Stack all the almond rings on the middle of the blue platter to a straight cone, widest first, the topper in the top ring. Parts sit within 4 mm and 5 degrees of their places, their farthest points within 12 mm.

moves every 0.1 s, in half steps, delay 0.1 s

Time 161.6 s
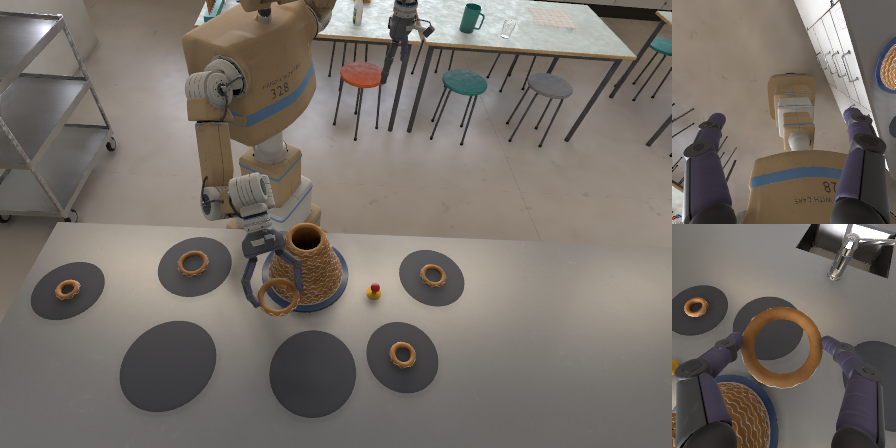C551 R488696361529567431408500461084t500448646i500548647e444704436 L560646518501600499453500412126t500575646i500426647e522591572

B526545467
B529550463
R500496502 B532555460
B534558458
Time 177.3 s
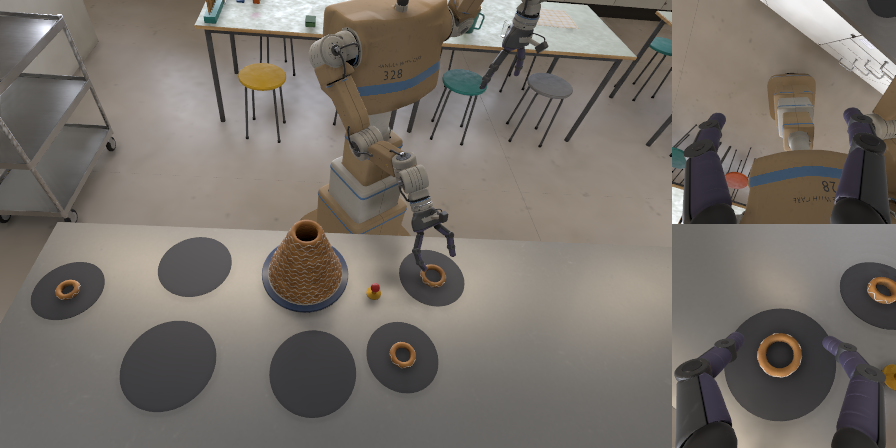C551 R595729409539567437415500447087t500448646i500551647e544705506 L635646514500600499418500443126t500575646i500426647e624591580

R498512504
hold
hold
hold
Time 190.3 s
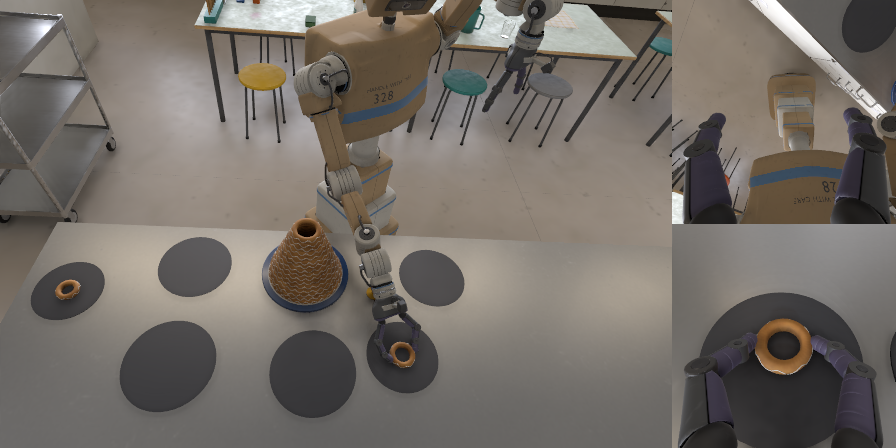C551 R567743348533555423408500461056t500464646i500536646e526705459 L629646488500600499425500434126t500575646i500426647e611591552

R504434512500492500500
R510420524500486500500
R511414542500482500500
R515410562500482500500
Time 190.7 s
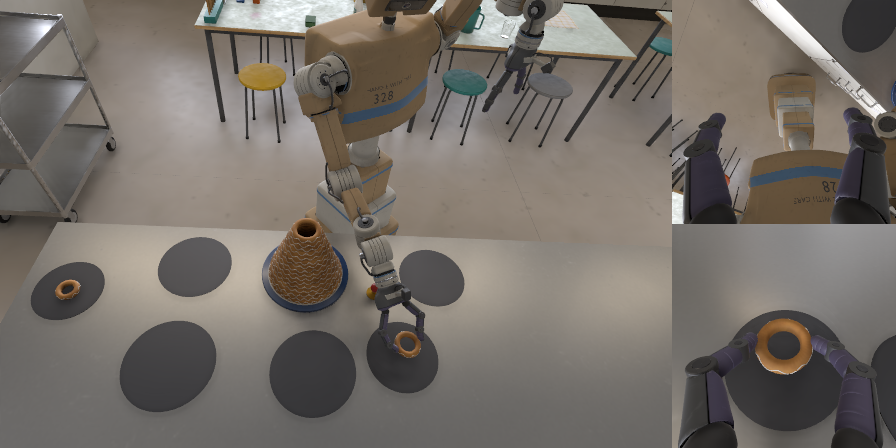C551 R568728353540555426412500453056t500464646i500536646e527707461 L629646488500600499425500434126t500575646i500426647e611591552

R517416574500486500500
R519422582500488500500
R521430586500490500500
R525434590500492500500
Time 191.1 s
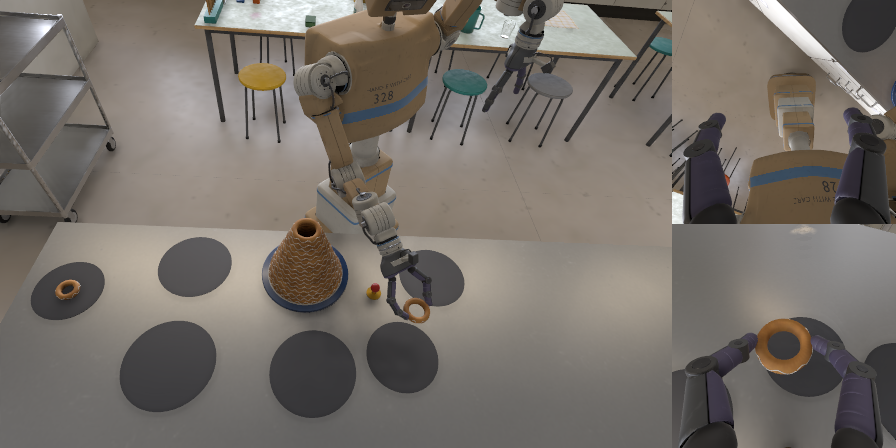C551 R572712369546555430416500445056t500464646i500536646e530710469 L629646488500600499425500434126t500575646i500426647e611591552

R529436592500494500500
R531440594500494500500
R533446595500492500500
R537448595500490500500
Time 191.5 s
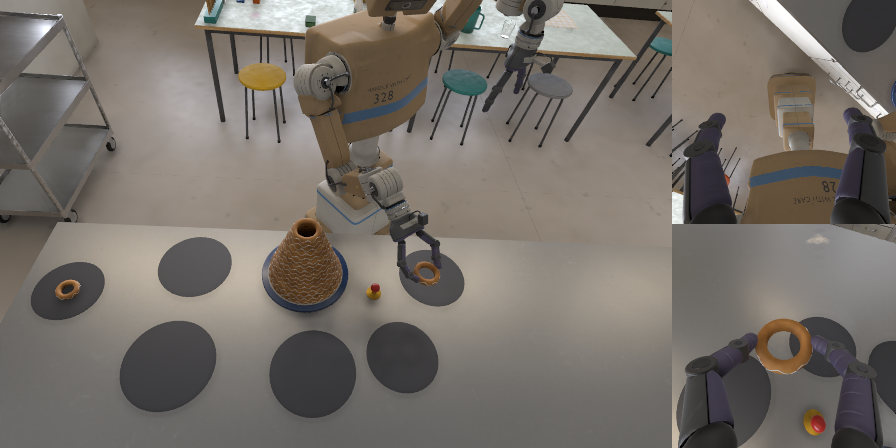C551 R578700388549554432419499442056t500464646i500536646e524714472 L629646488500600499425500434126t500575646i500426647e611591552

R543450595502488500500e486498484
R545452595502486500500e506492488
R551452593500480500500e528490500
R555456587500476500500
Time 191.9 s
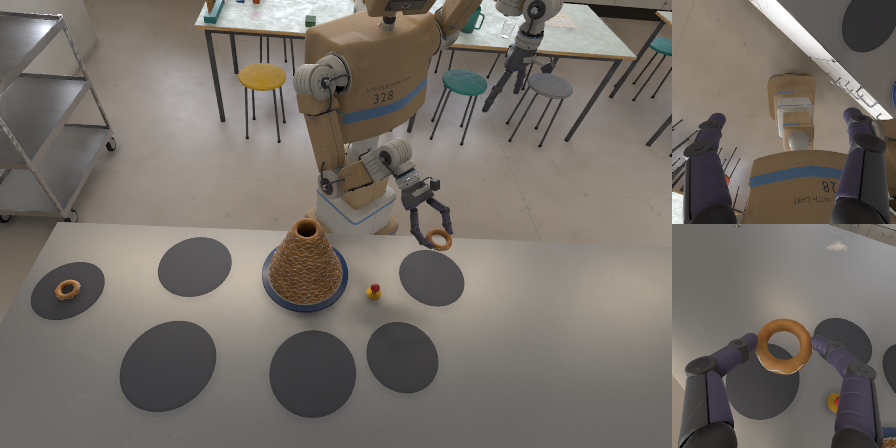C551 R587690408555554437425499434056t500464646i500536646e522713468 L629646488500600499425500434126t500575646i500426647e611591552

R551470569502478498500
R541484551502482498500
R524492530500488500500
hold
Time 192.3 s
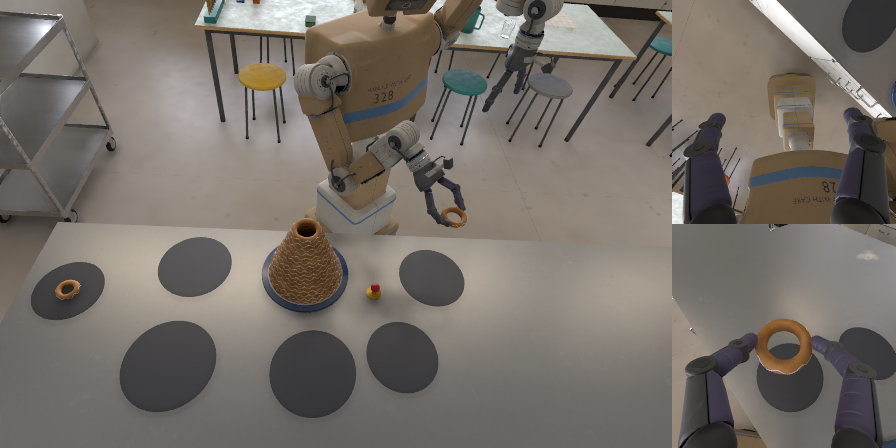C551 R596687418563555445434500425056t500464646i500536646e530712472 L629646488500600499425500434126t500575646i500426647e611591552

hold
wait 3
R500498502
hold
R500498502
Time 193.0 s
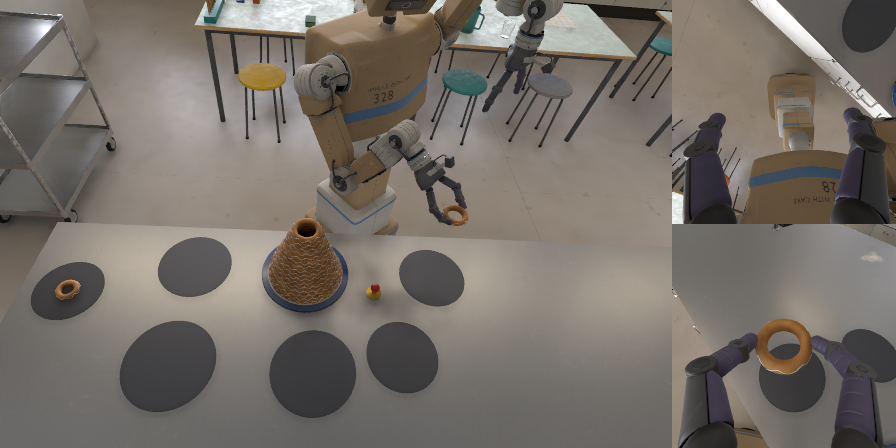C551 R596687418563555445435500424056t500464646i500536646e530712472 L629646488500600499425500434126t500575646i500426647e611591552

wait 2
B500499499
B497494493
B492485481
B487475468
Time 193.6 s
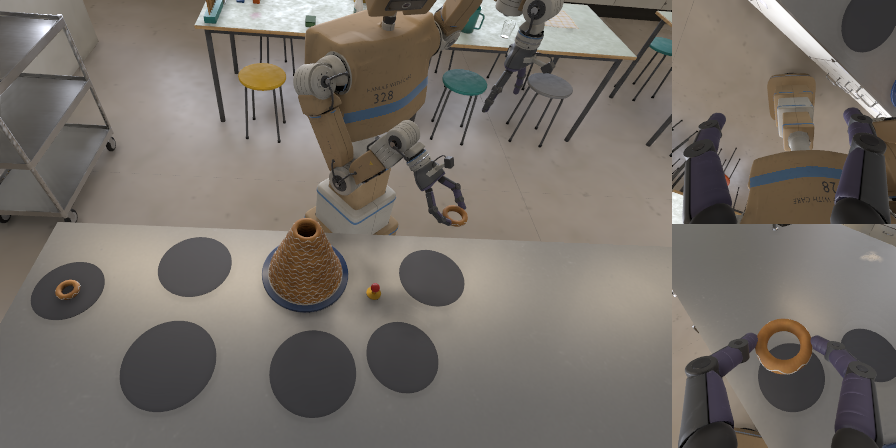C551 R593687417562555444434499425056t500464646i500536646e525712472 L627646487500600499424499435126t500575646i500426647e608591550

B482467457
B478460448
B474455441
B474454440
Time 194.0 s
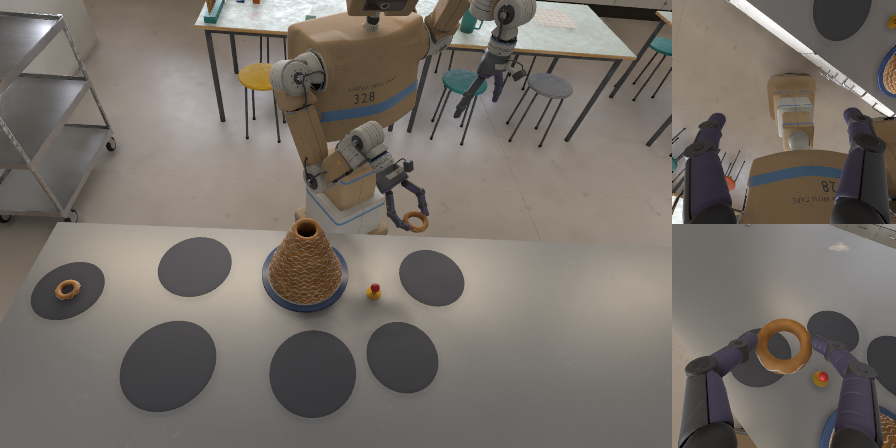C551 R558687409554555436424500435056t500464646i500536646e496712473 L600646474500600499416500445126t500575646i500426647e589591538

B474455442
B477460448
B481466456
B486474466
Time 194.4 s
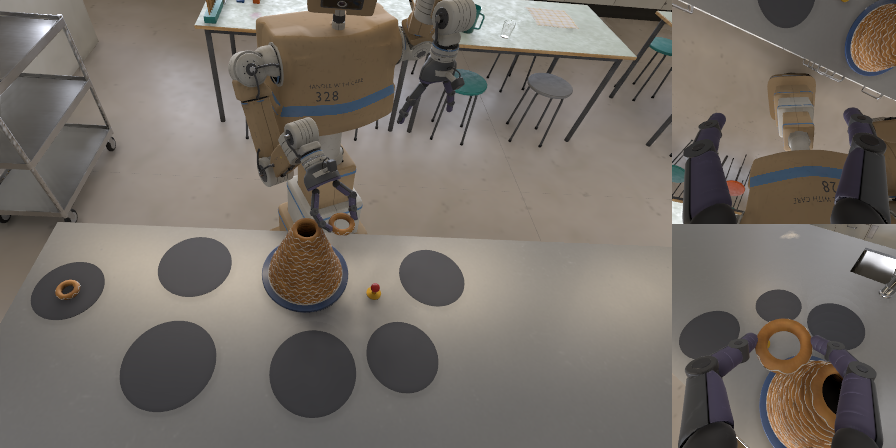C551 R513687406544555429415500448056t500464646i500536646e465712479 L566646463501600499408500460126t500575646i500426647e568591528

B492484480
hold
hold
hold
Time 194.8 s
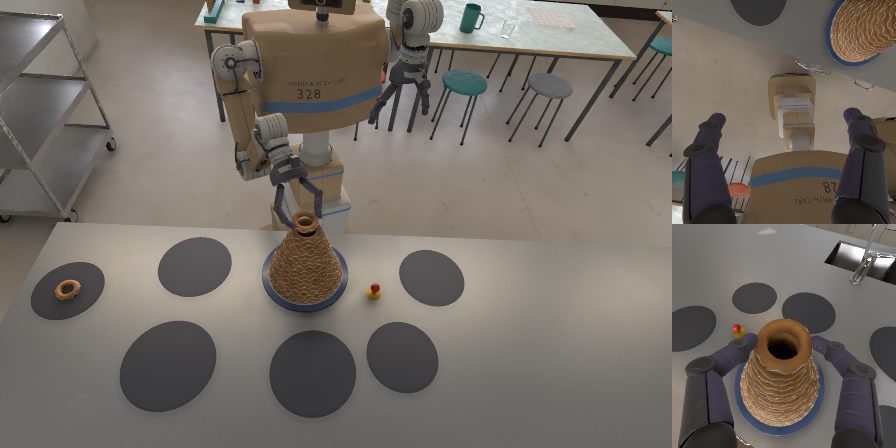C551 R500687407540555426412500452056t500464646i500536646e458712480 L556646460500600499407500464126t500575646i500426647e563591526

hold
hold
R496512502 L498498504
R498526502500500498500
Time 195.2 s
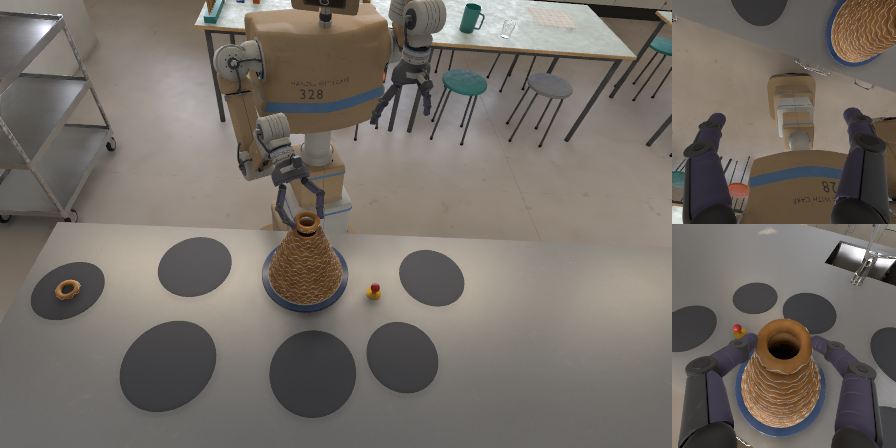C551 R501687407540555426412500452056t500464646i500536646e458712482 L556646461500600499407500464126t500575646i500426647e562591526

R498526502
R500516502t500511498i500484497 L502498504
Rt500504500i500495500
Rt500499500i500501500
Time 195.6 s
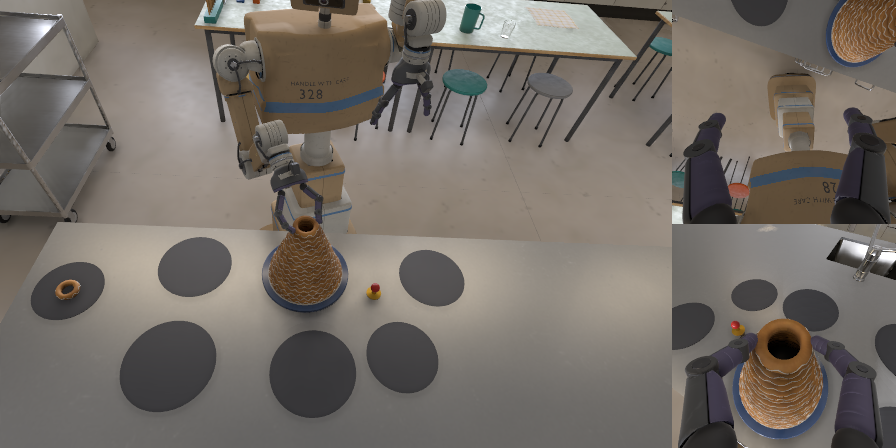C551 R501692406541554426412501452056t500464646i500536646e457715485 L557646460500600499407500464126t500575646i500426647e562591526

Rt500497500i500503500
Rt500495500i500504500
Rt500490500i500509500
hold
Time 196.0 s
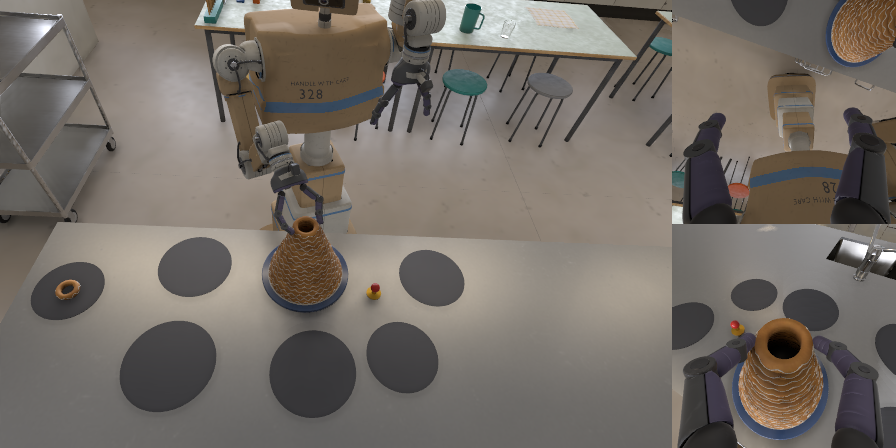C551 R500692406540554426412500452064t500459646i500540646e457715485 L557646460500600499407500464126t500575646i500426647e562591526

Rt500495500i500505500
Ri500501500
Rt500501500
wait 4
R500496504
hold
hold
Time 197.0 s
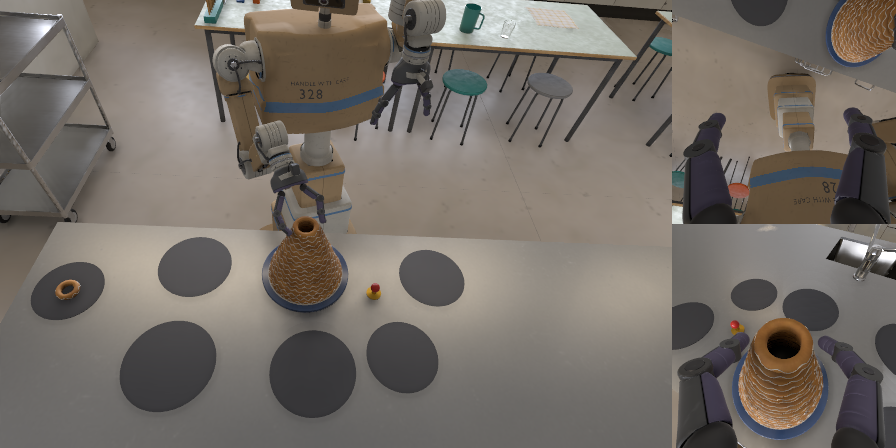C551 R500692407540554426412501452076t500453646i500546647e457715485 L557646460500600499407500464126t500575646i500426647e562591526

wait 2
R502496502t500504500i500495500
hold
R502498502i500495500
Rt500505500i500495500
Ri500495500
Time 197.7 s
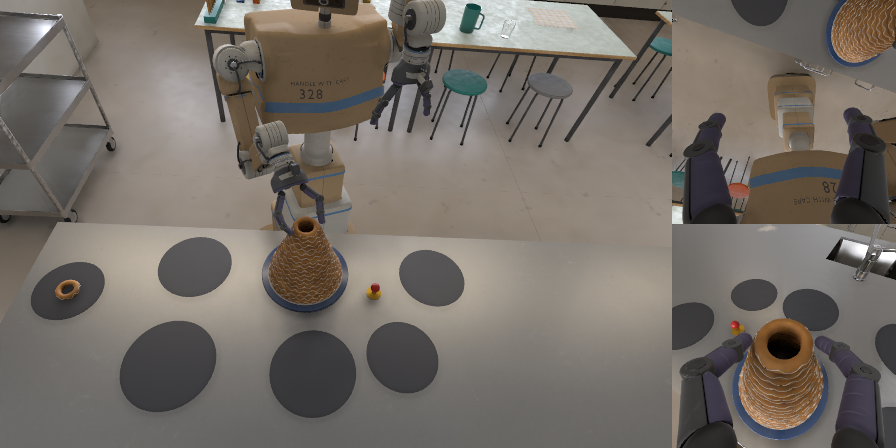C551 R501692406540554426412501452068t500457646i500542647e457715485 L557646460500600499407500464126t500575646i500426647e562591526

Rt500505500i500495500
Rt500505500i500495500
Rt500502500i500497500
Rt500507499i500489499
Rt500512498i500481497
Rt500514497i500479495
Rt500515497i500478495
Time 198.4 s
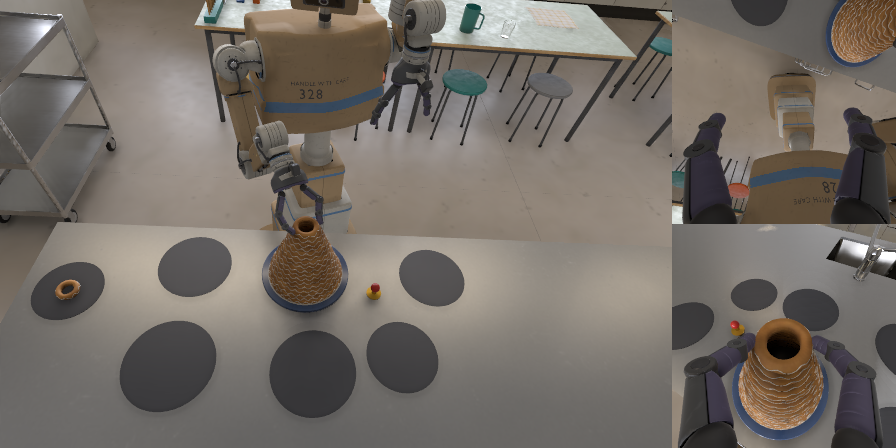C551 R501692406540554426412501452056t500463646i500536646e457715485 L557646460500600499407500464126t500575646i500426647e562591526

Rt500515497
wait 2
R502494502
R502492502
R502494504
R504496504
R504498504
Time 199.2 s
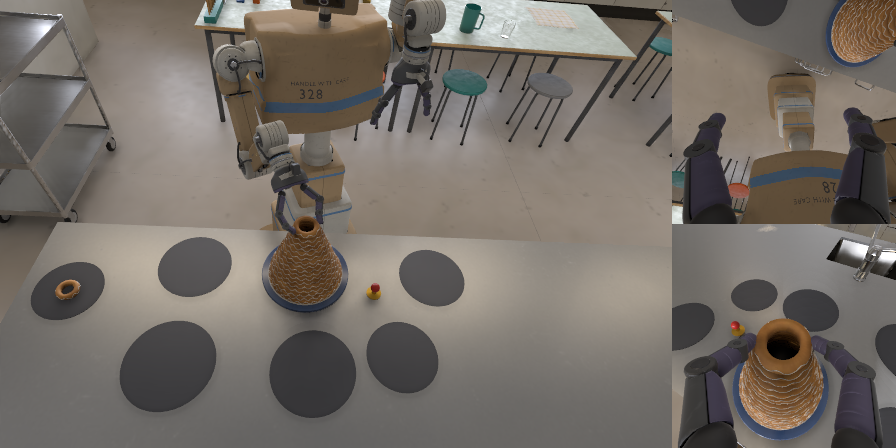C551 R501692406540554426412501452056t500463646i500536646e457714485 L557646460500600499407500464126t500575646i500426647e562591526

Rt500511498i500484497
R502500504t500504500i500495500
Rt500499500i500501500
Rt500497500i500503500
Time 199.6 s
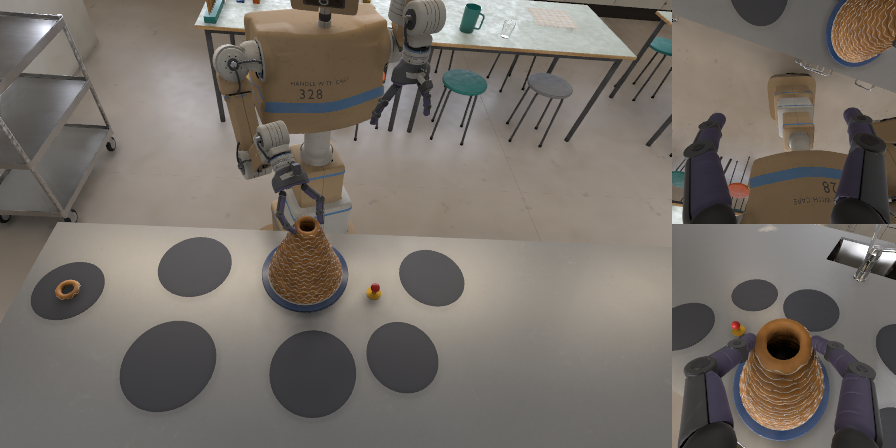C551 R501692406540554426412500452058t500462646i500537647e457715485 L557646460500600499407500464126t500575646i500426647e562591526

Rt500495500i500504500
Rt500491500i500509500
Rt500493500i500508500
Rt500496500i500505500
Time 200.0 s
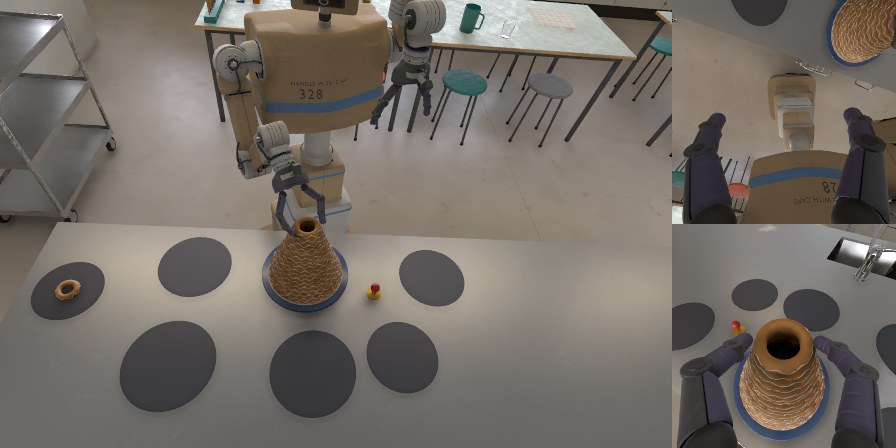C551 R501692406540554426412501452074t500454646i500544647e457715485 L557646460500600499407500464126t500575646i500426647e562591526

hold
R500496502
hold
hold
R498474504500502500500t500501500
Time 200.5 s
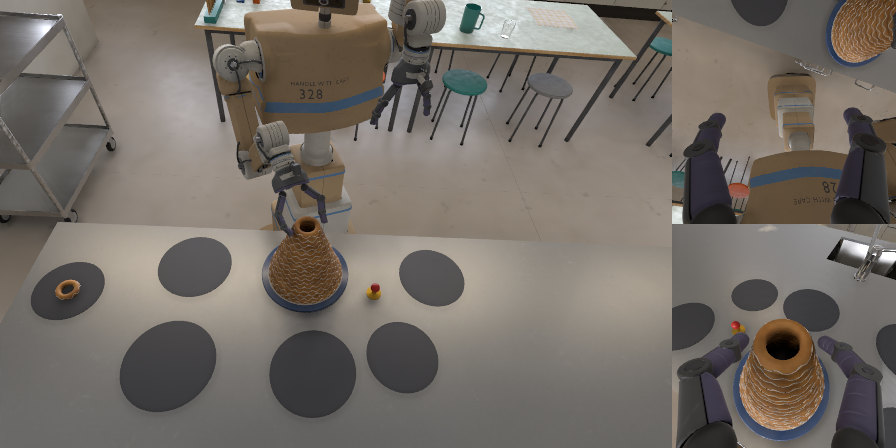C551 R501692406540554426412501452076t500453646i500546647e457714485 L557646460500600499407500464126t500575646i500426647e562591526

R488454502500504500500t500505500i500494500
R454456495500510500500t500503500i500497500
R420472491500516500500t500505500i500492500
R400484488500520500500t500501500i500500499
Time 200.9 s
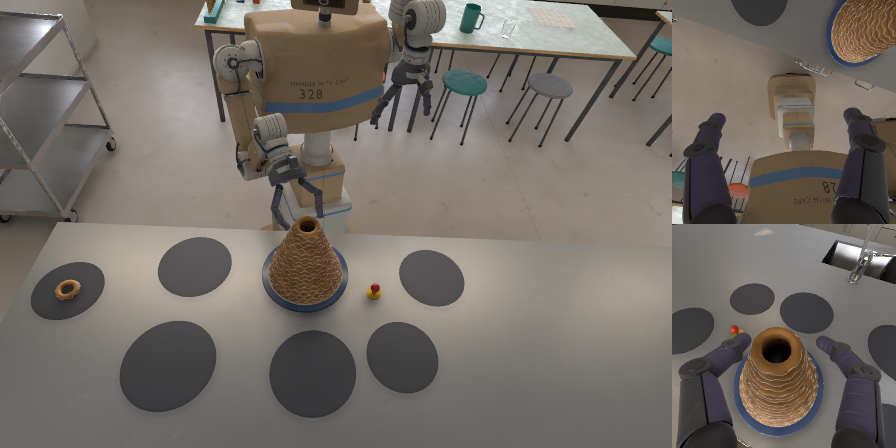C551 R494685405537554425410501457070t500456646i500543647e456712480 L557646460500600499407500464126t500575646i500426647e562591526

R396496488500520500500i500501500
R390502488500522502500t500499500
R394506488500522502500
R392510486500522502500
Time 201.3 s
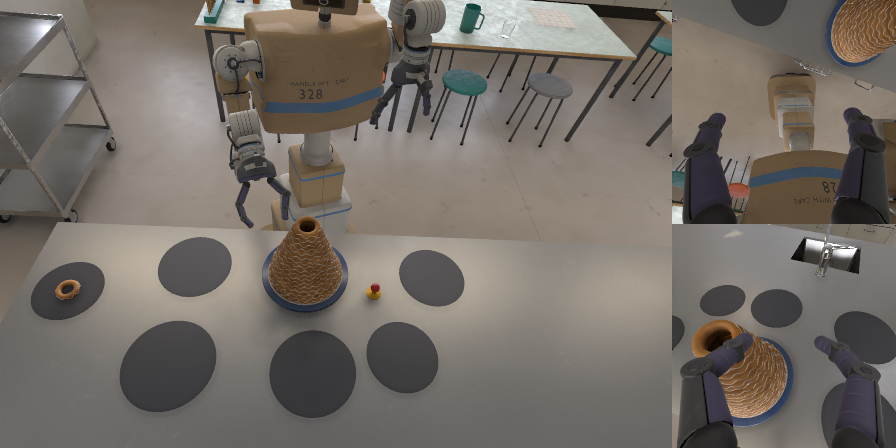C551 R472685402525554420405501470069t500457646i500543647e450713480 L556646461500600499407500464126t500575646i500426647e562591526

R394512486500522500500
R392514488500522500500
R392516488500524502500
R394518486500524502500
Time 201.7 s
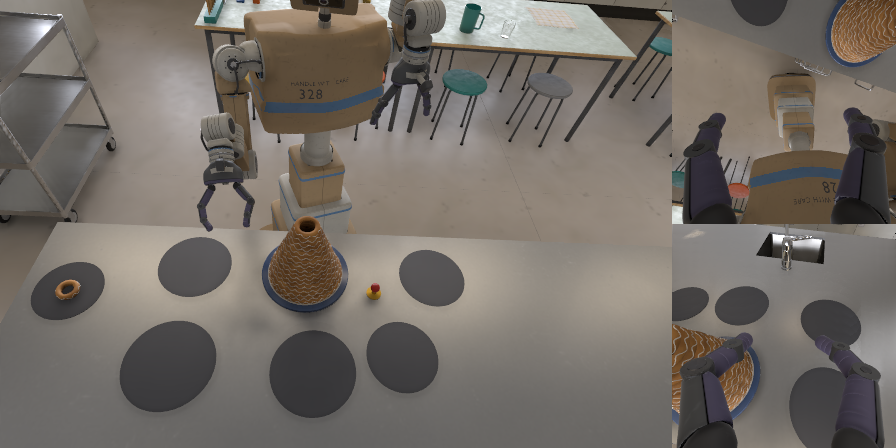C551 R449688399514555417401501485069t500457646i500543647e447714481 L556646460500600499407500464126t500575646i500426647e562591526

R394518486500522502500
R394520486500522502500
R394522486498522502500
R394522488498524502500
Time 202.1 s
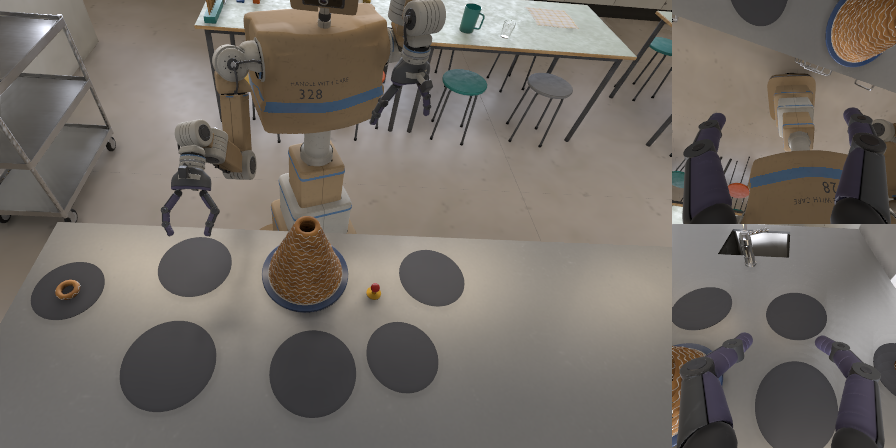C551 R426693396500555416400501500069t500457646i500543647e446714480 L556646460500600499407500464126t500575646i500426647e562591526

R396524488500524502500
R396524488500522502500
R396528486500522500500
R398530486500522500500
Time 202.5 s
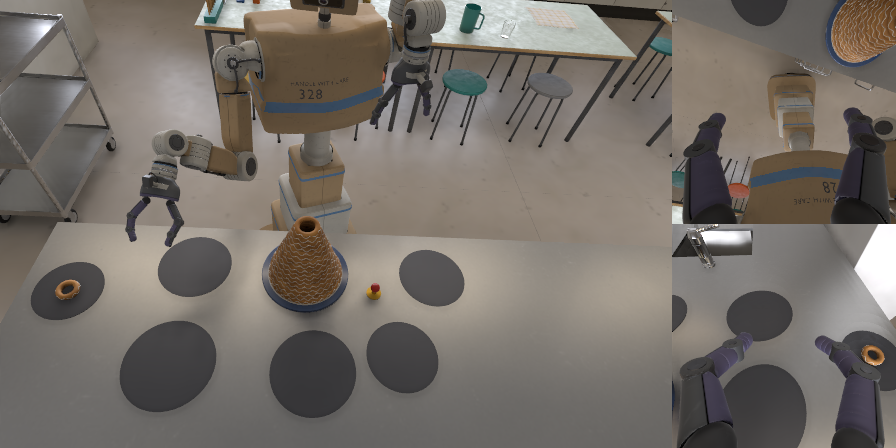C551 R404699393487554417401501515069t500457646i500543647e447711475 L556646460500600499407500464126t500575646i500426647e562591526

R398532486500522502500
R400532488500522502500
R398534488500524502500e474482476
R398538486500524502500e466484479
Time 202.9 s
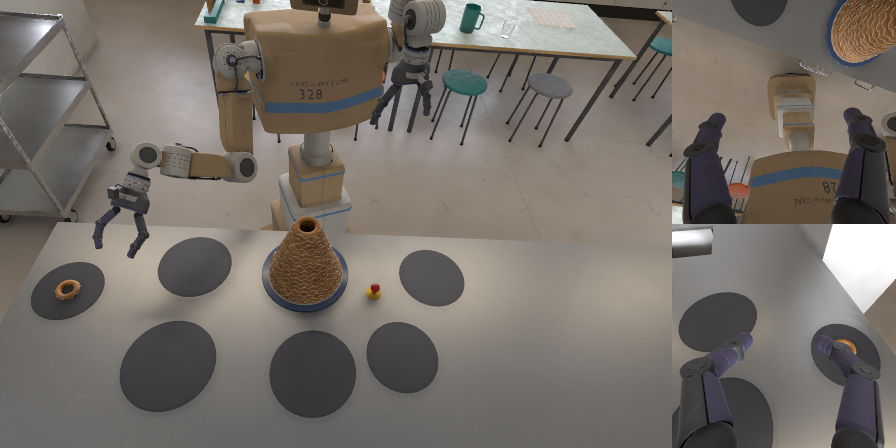C551 R382706389475555420405501530069t500457646i500543647e445705468 L557646460500600499407500464126t500575646i500426647e562591526

R400542486500522502500
R404544489500522502500
R410548489500522502500
R416558489500522502500
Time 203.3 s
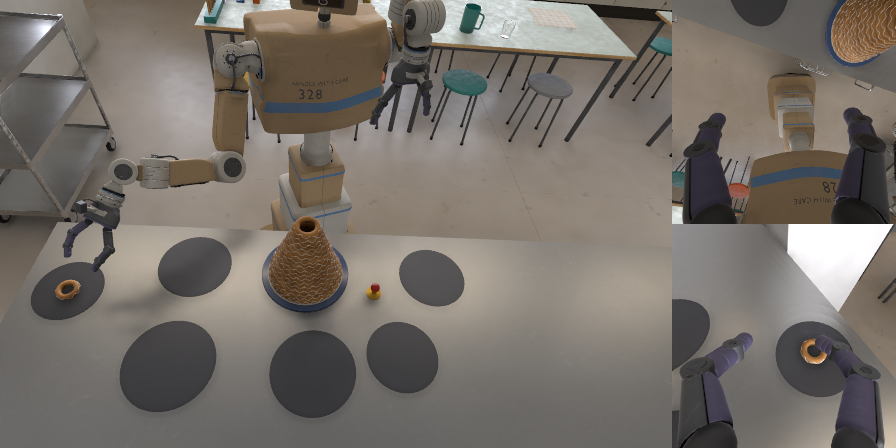C551 R360716386463555425411500545069t500457646i500543647e436701464 L556646460500600499407500464126t500575646i500426647e563591526

R424566491500522502500
R448562493498518500500
R470554496498514500500
R490530500
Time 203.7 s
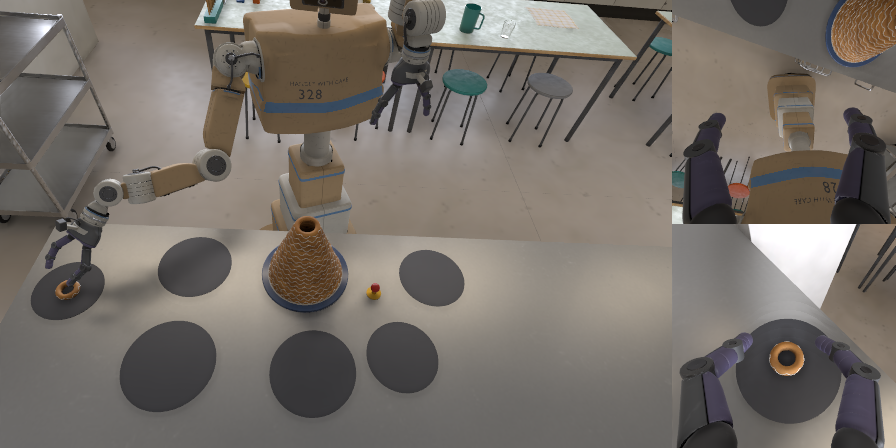C551 R346730384453555431418501557069t500457646i500543647e429699464 L556646460500600499407500464126t500575646i500426647e563591526

R500508502
hold
hold
R502512500
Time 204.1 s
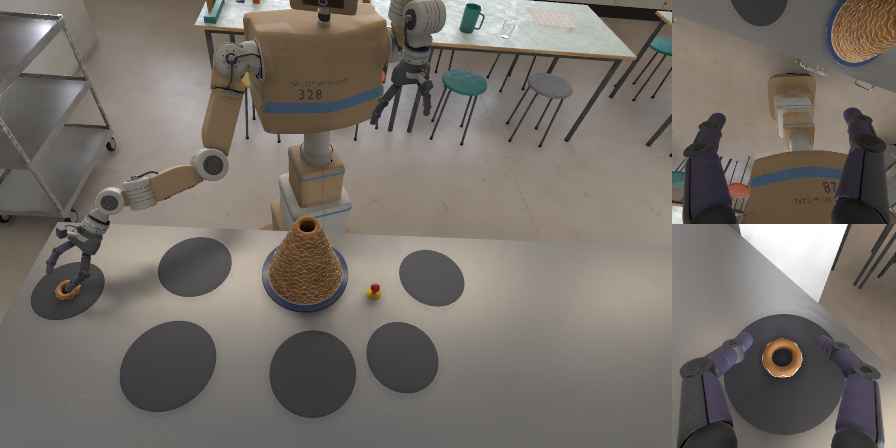C551 R345733384451554432419500558069t500457646i500543647e429700464 L557646460500600499407500464126t500575646i500426647e563591526

R502530500502500502500
R500534502
R502530504
R502526504
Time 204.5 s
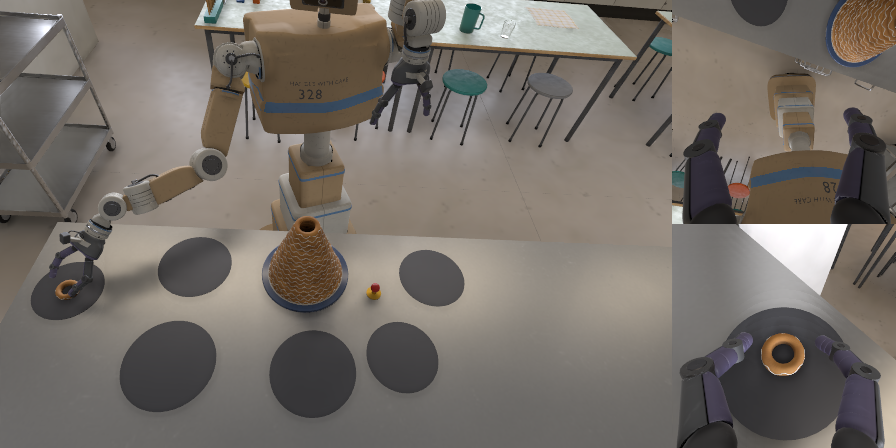C551 R345739384451555432419499558069t500457646i500543647e427700465 L556646460500600499407500464126t500575646i500426647e563591526

R504524504t500506500i500494500
R502514502t500512500i500488500
Rt500512500i500488500
Rt500501500i500498500
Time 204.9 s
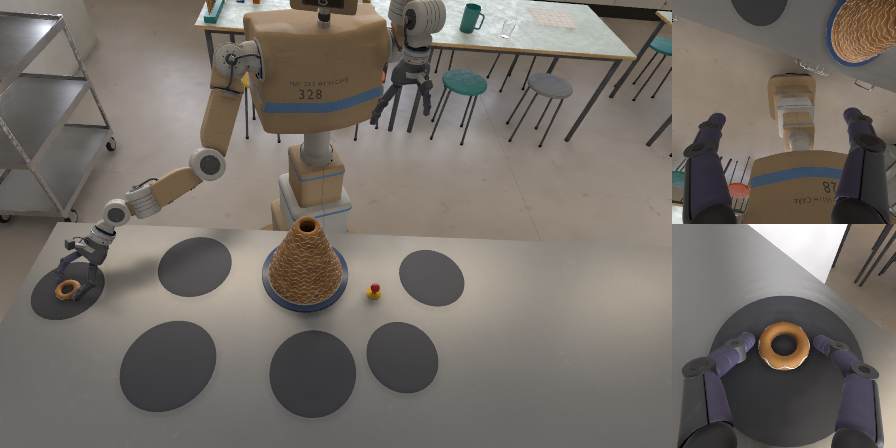C551 R345744383451555432419499558055t500464646i500536647e426701466 L556646460500600499407500464126t500575646i500426647e563591526

R502496504t500503499i500493499
Rt500509498i500485497
Rt500514497i500480495
hold
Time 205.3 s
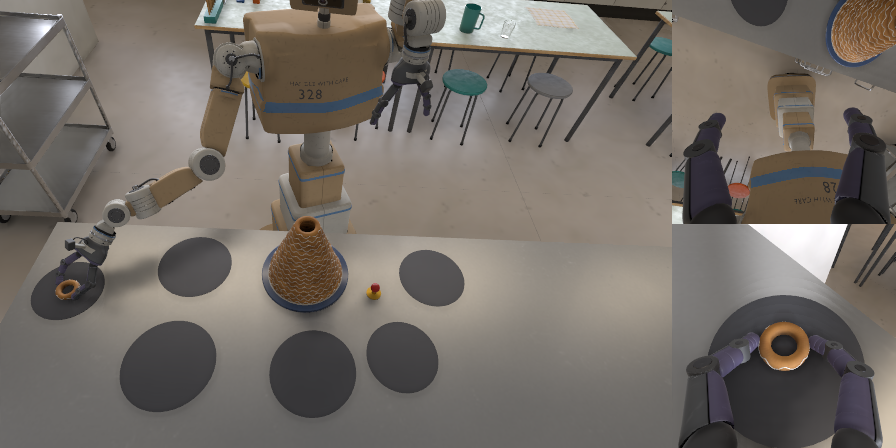C551 R345744384451555432419499558051t500466646i500533647e426701466 L557646460500600499407500464126t500575646i500426647e563591526

Rt500515497i500480495
R502492502t500515497
R502476502
R502456504
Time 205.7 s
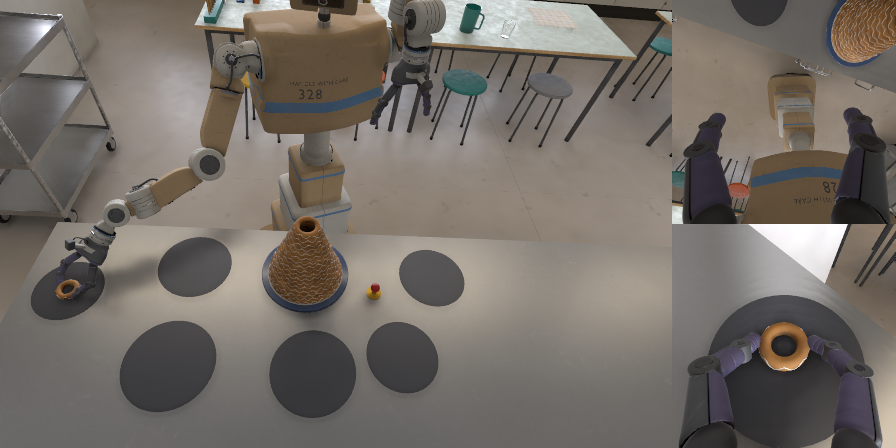C551 R345744383451555432419499558049t500467646i500533646e427701465 L556646460500600499407500464126t500575646i500426647e563591526

R510436504498494500500
R522420506498488500500
R540412511500484500500
R560416513500482500500
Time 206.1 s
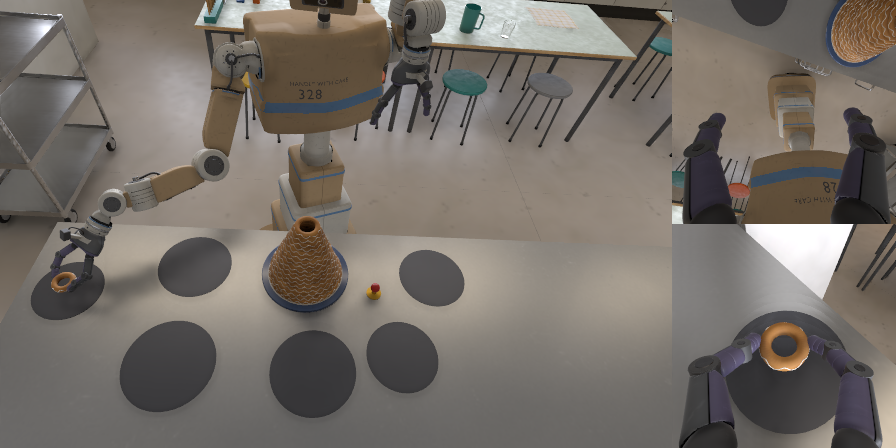C551 R348730384455554429416499554049t500467646i500533646e432701464 L556646460500600499407500464126t500575646i500426647e563591526

R574422513500480500500
R584430513500480500500
R590438515500480500500
R592446517500480500500
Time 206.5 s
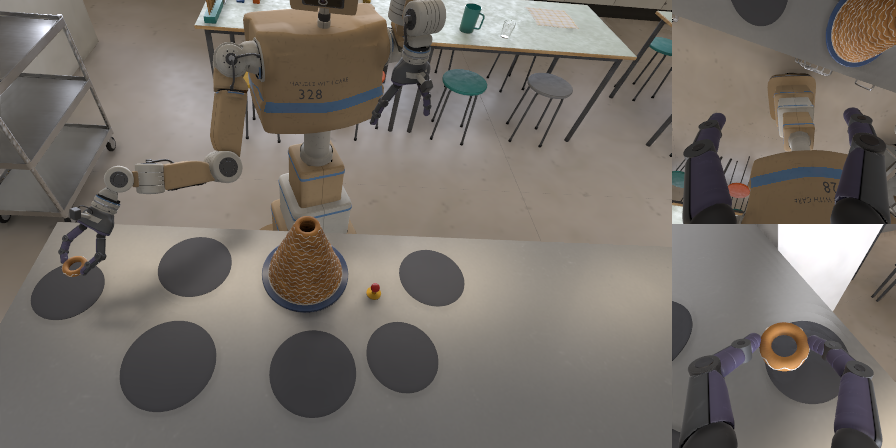C551 R364715386465554424409499542049t500467646i500533646e441703466 L557646460500600499407500464126t500575646i500426647e562591526

R596448517500478500500
R598452515500478500500
R600456516500480500500
R602458518500480498500
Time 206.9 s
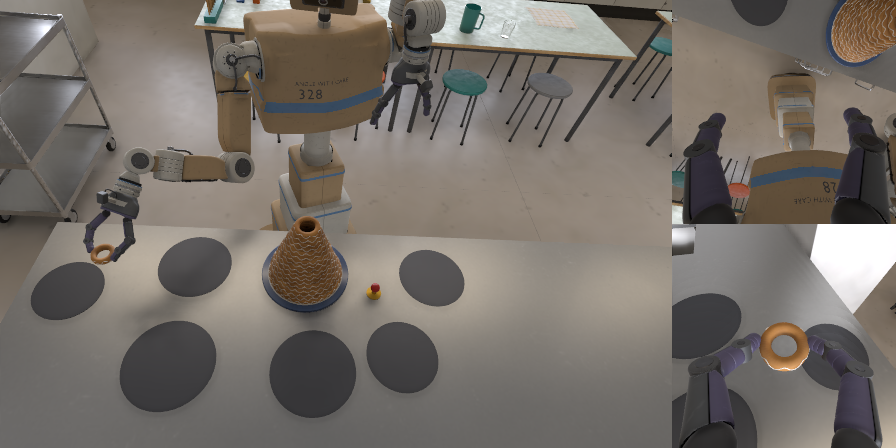C551 R385705389476554420404499528049t500467646i500533646e446708472 L557646460500600499407500464126t500575646i500426647e562591526

R600462518500480498500
R602464518500478500500
R602466518500478500500e508512520
R604466518500478500500
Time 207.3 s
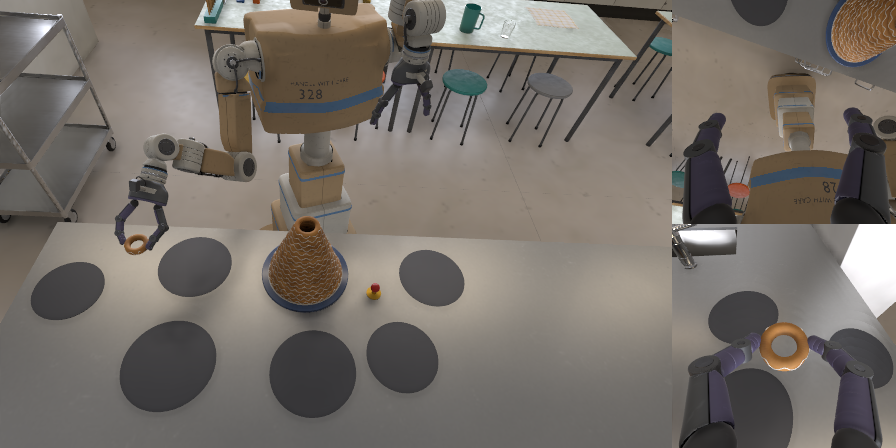C551 R406698393488554417401499514049t500467646i500533646e445713478 L556646460500600499407500464126t500575646i500426647e562591526

R604468516500480498500
R606470518500480498500
R604470518500478500500
R604472518500478500500
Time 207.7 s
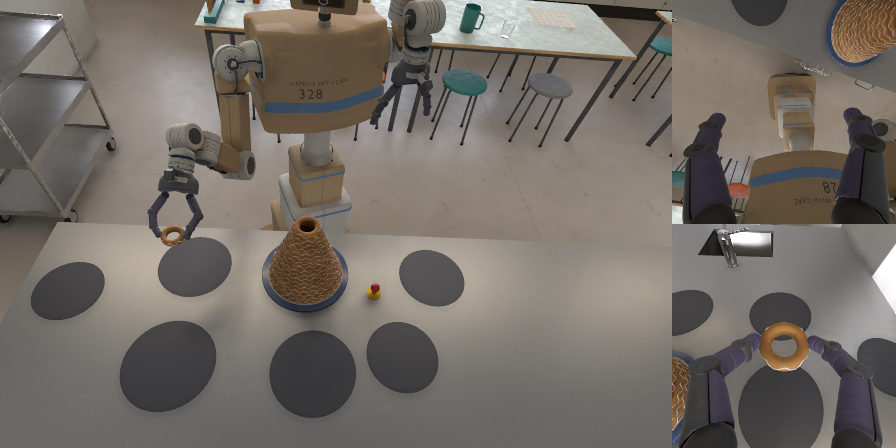C551 R428692396500555416400499500049t500467646i500533646e444714481 L557646460500600499407500464126t500575646i500426647e562591526

R608472516500478500500
R608476518500478498500
R608476518500478498500
R606478516500480500500
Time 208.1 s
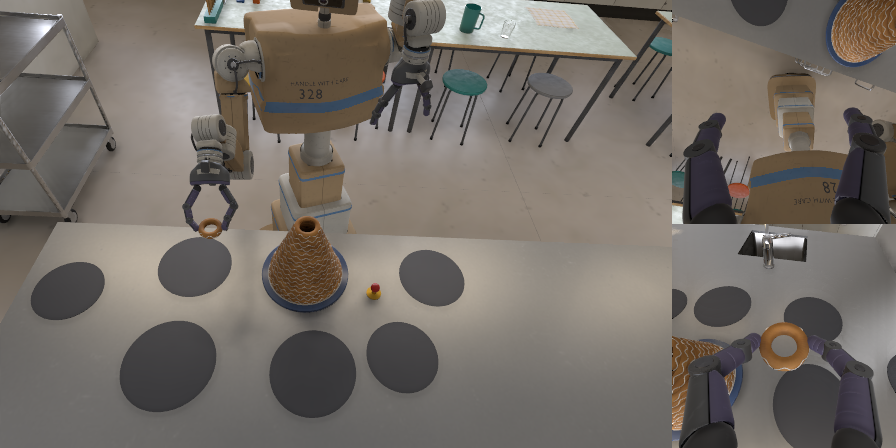C551 R450687399512555417401499485049t500467646i500533646e446714480 L557646460500600499407500464126t500575646i500426647e562591526

R606480516500480500500
R606480518500478498500
R608482518500478498500
R610484518500478500500
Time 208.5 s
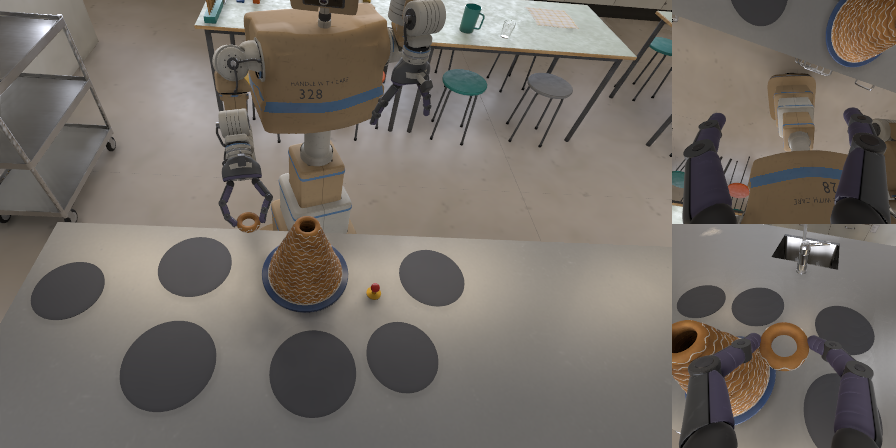C551 R473683402524555420404500471049t500467646i500533646e451711477 L556646460500600499407500464126t500575646i500426647e562591526

R606488518498480500500
R604492518498480498500
R588500515500482498500
R564506511500486500500
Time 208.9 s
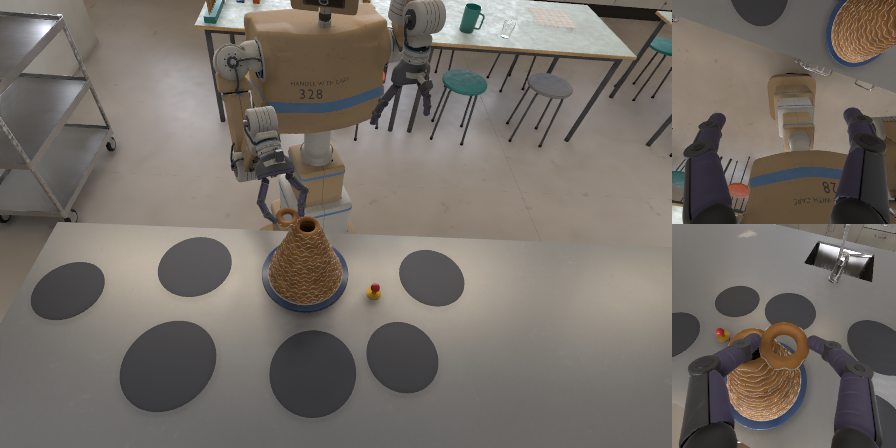C551 R495682405535554424409499458049t500467646i500533646e456709476 L557646460500600499407500464126t500575646i500426647e562591526

R534506509500492500500
R512502504
R502498504
hold
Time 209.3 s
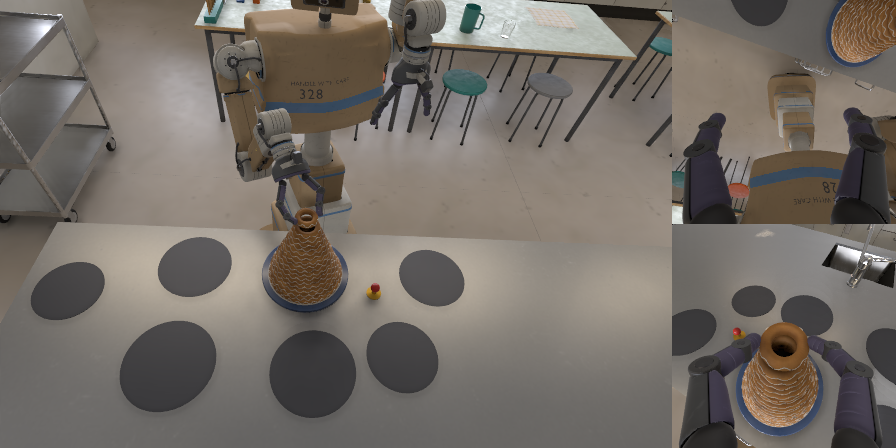C551 R501683406539555426411499454049t500467646i500533646e458710477 L557646460500600499407500464126t500575646i500426647e562591526

R502500502
R502512502
R502526504
R502526504
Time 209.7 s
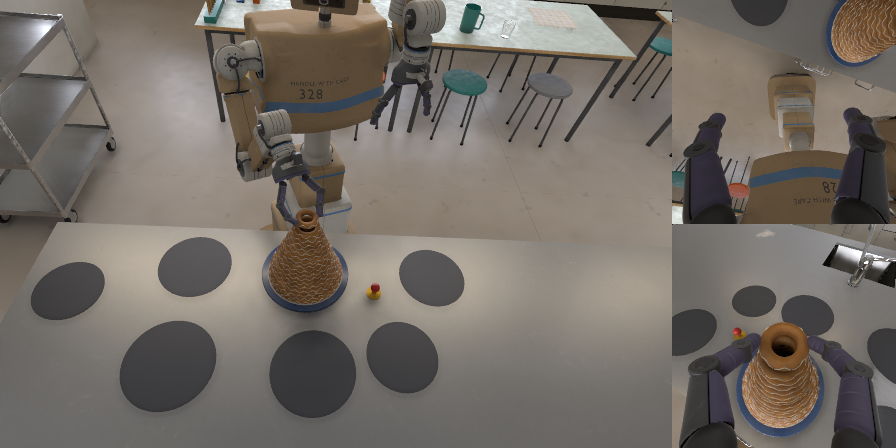C551 R501686406539555426411499454049t500467646i500533646e457711479 L557646460500600499407500464126t500575646i500426647e562591526

R502516504t500511497i500485497
R500508502t500504499i500495499
Rt500499500i500501500
Rt500497500i500503500
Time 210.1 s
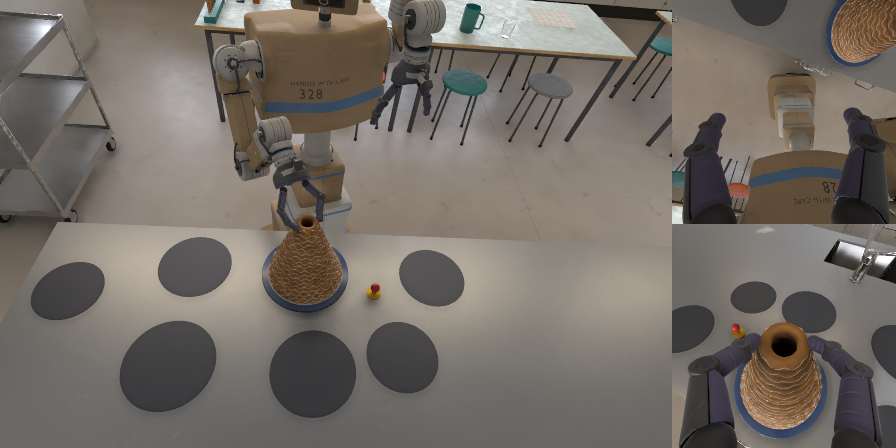C551 R501689406539555426411499453050t500466646i500533646e455713481 L557646461500600499407500464126t500575646i500426647e562591526

Rt500495500i500504500
Rt500491500i500508500
hold
Rt500496500i500505500
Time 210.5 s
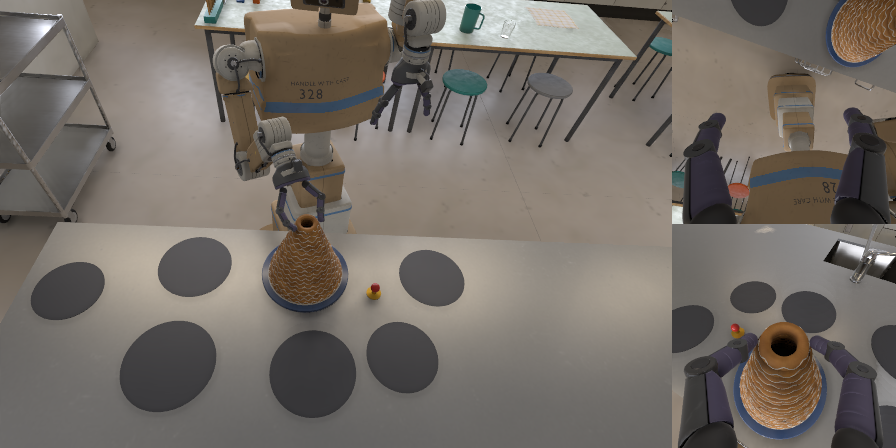C551 R501689406539555426411499454063t500460646i500539646e455713481 L557646460500600499407500464126t500575646i500426647e562591526

R502496504
hold
hold
hold
R502476504t500512500i500488500
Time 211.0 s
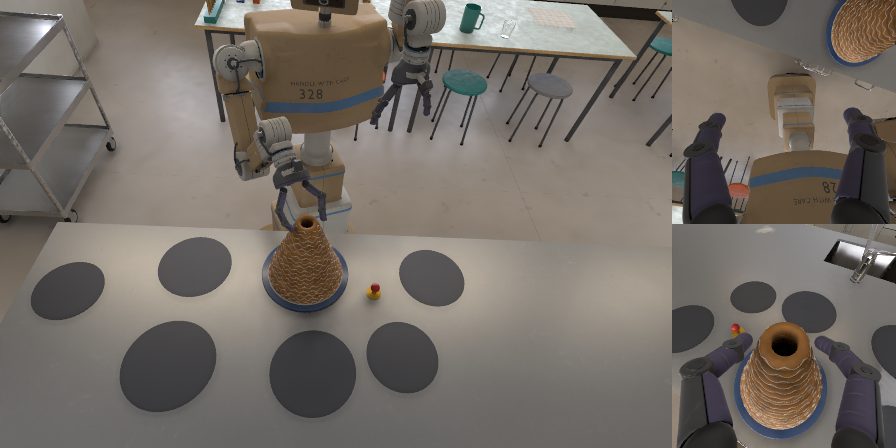C551 R501689406539555426411499454068t500457646i500542646e455713481 L557646460500600499407500464126t500575646i500426647e562591526

R506456506500498500500
R532452514500492500500t500512500i500488500
R560460521500488500500t500502500i500497500
R582482511500486500500t500506499i500491499
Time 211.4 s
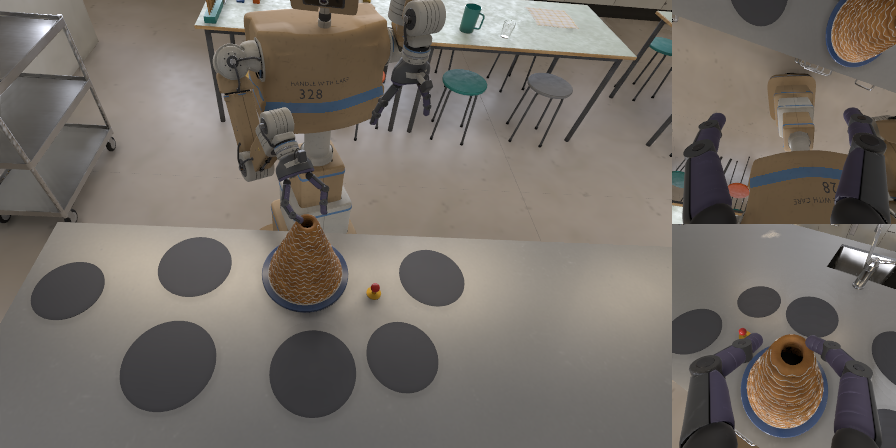C551 R508681408542555428414500449044t500469646i500531646e461708476 L557646460500600499407500464126t500575646i500426647e562591526

R594504493500488500500t500502500i500497500
R594524479500490500500t500507499i500490498
R586534473t500502500i500498500
R582544469t500499501i500501501
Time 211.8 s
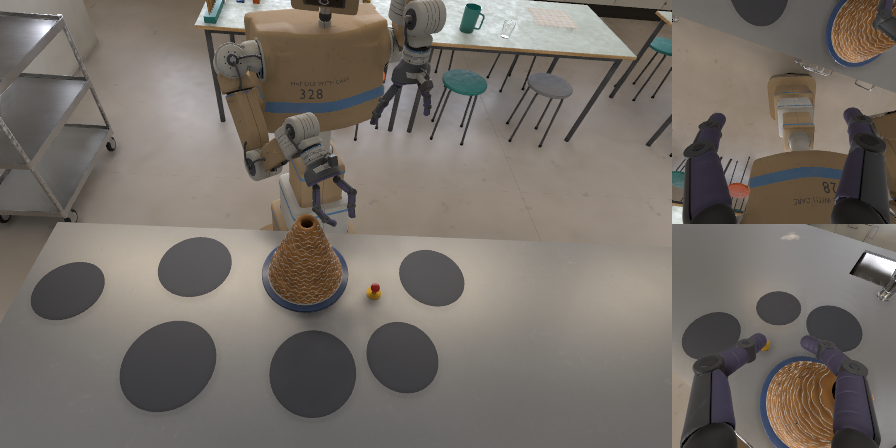C551 R527685405547555431417499444032t500474645i500524645e466704474 L557646460500600499407500464126t500575646i500426647e562591526

R577554467498500498500
R569562467498502498500i500503501
R560570469498506498500
R550578473498510498500e506486488
